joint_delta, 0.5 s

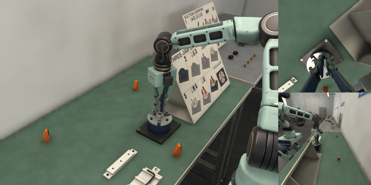R joints 73 50 81 106 128 -73 47, 467 -137 933, 0 1 -100, -39 -92 -1, 8. Torso joints 293. Base. Camera -5 614 1573, 51 -67 -54, -79 -61 0

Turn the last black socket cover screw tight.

R503496505496505494494515 B500500500
